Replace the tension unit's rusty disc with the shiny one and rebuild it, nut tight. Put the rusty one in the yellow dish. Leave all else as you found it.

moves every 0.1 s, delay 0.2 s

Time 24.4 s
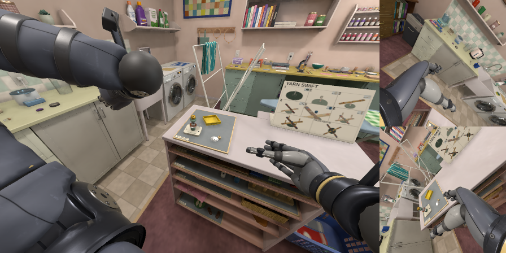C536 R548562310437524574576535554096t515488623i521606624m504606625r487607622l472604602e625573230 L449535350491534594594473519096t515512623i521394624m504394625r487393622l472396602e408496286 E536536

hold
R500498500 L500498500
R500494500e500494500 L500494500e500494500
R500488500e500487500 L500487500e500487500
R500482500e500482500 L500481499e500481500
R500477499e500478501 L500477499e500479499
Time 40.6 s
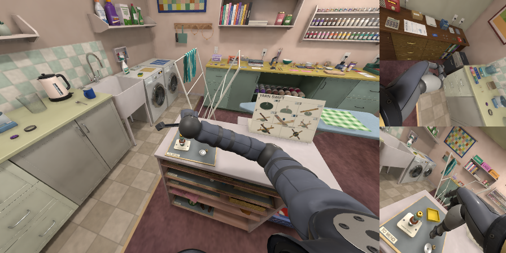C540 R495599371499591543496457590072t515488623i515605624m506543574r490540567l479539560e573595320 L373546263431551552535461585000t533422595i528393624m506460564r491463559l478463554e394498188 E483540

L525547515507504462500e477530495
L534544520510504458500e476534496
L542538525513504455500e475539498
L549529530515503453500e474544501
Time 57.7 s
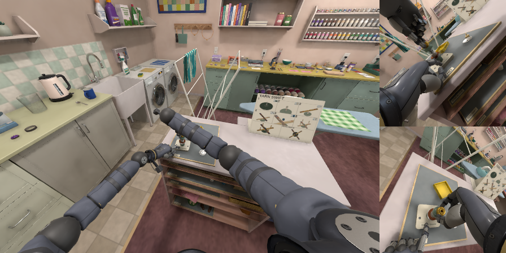C540 R489630387499600500559500581010t515528624i516563625m507544565r490541557l478541552e539598321 L472659369523593529443538427000t533422595i529384618m506460564r491463559l478463554e412613267 E483540

R501501502500488500500 Li500513506
R501501502500474500500 Li499514506
R501501502500459500500t502519494r500502499e541504502 Li499515506
R501501502500449500500 Li498517506
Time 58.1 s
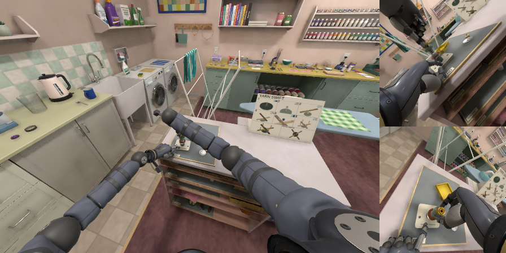C540 R489630387500600500548500588011t515528624i516563625m507545563r490541556l478542551e542599321 L472659369523593530443538427000t533422595i530385619m506460564r491463559l478463554e412613267 E483540

R501501502500445500500 Li498519506
R500501502500445501500 Li498520506
R500501502499446501500 Li499519506
R500501502500448501500e520486505 Li499519506
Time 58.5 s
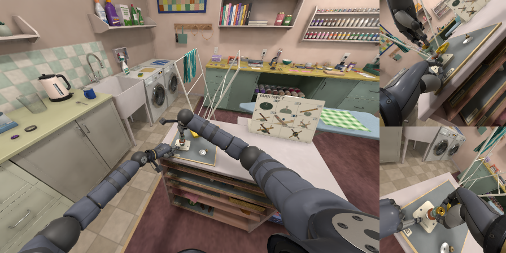C540 R489630387501600500476500597011t517529624i516563625m507545563r490543556l478542551e559599321 L472658369524592530444538427000t533422595i529387620m506460564r491463559l478463554e412613267 E483540

R500501502500451501500 Li499520506
R501501503500453501500
R501501503500453501500
R500501503500453501500t499517495i502483495
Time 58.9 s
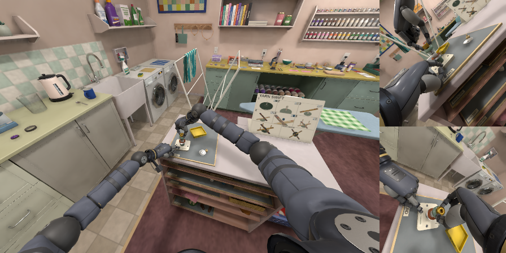C540 R489630387501600500416501555010t517529624i516564625m507545563r490543556l478542551e568594323 L472658369524592530444538427000t533422595i529388621m506460564r491463559l478463554e412613267 E483540

R500501502499459501500t499508498i501492498
R500501502499470501500t499500500i501500500 Li498520505
R500501502500488500500t499498500i500501500
R500501502500506500500t499497500i500502500 Li498521505
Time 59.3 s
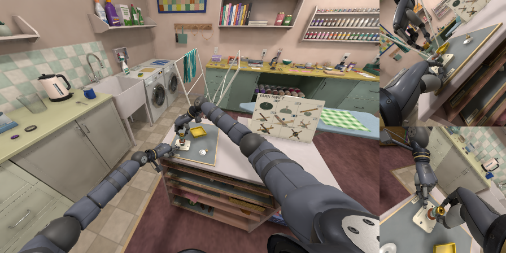C540 R489630387500600500400500495011t518529624i515564625m507545563r490543556l478542551e558588327 L472658369524592530444538427000t533422595i529388621m506460564r491463559l478463554e412613267 E483540

R501501501500523500500t500497500i500502500 Li498521505
R501502501499537499500t500498500 Li498521505
R500501501499545500500i500501500 Li498521505
R499501501500547500500
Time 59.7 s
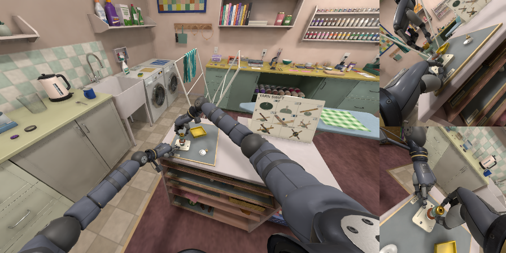C540 R489630387500600500401500512016t518526624i516568625m507545563r490543556l478542551e559589326 L472658369524592530444539427000t533422595i529389621m506460564r491463559l478463554e412613267 E483540

R499501501500547500500t500499500m500500501
R498501501500548500500t499499500m500499503r500498502l500499502 Li498521505
R499501502500550500500t498499500i500501500m500499507r500499504l501498503
R499501502500553500500t498499500i500502500m500499507r500498507l501498506
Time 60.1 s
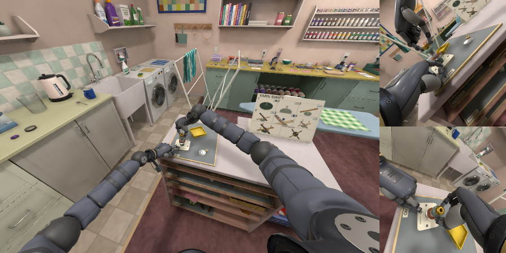C540 R489630387500600500431500573017t518525624i515568625m507545563r490543556l478542551e568594322 L472658369524592530444539427000t533422595i529390621m506460564r491463559l478463554e412613267 E483540

R499501502499556500500m500500506r500499506l500499503
R499501502499556500500m500500505r500500504
R499501502499555499500t499501500i499499500r500499504l500499504
R499501501499545499500t499509500i500490500
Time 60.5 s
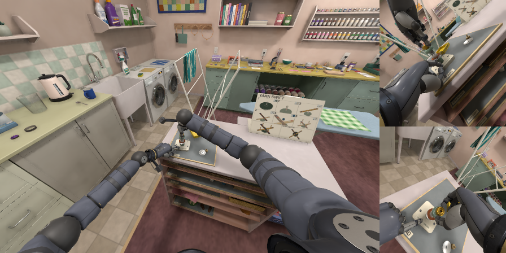C540 R489630387499600500503500600018t516524624i515570625m507543571r490541563l478540556e559598322 L472658369524592530444539427000t533422595i529390621m506460564r491463559l478463554e412613267 E483540

R499501500500530499500t500503500i500497500l501500503 Li498522505
R500501501500511499500t501509498i502491498m500500498r500500498l501501499
R501501501499492499500t502515495i502488495m500500497r500500497l501500497
R501501502499472499500t502518494i502485494l501500497e528502502
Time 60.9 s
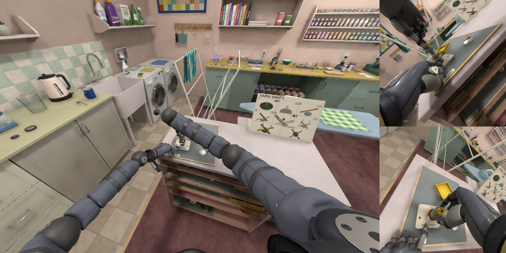C540 R489630387499600501556500583013t514526624i515565626m507543574r490540566l479539560e542597321 L472658369524592530444539427000t533422595i529390621m506460564r491463559l478463554e412613267 E483540

R501501502500457500500t502519495i502484495m500500497r500500497l501500497
R501501502500448500500t501519495m500500497r500500497
R501501502500444500500m500500497l500500498 Li498522506
R500501502500444500500m500500497r500500497l500500498e539492500
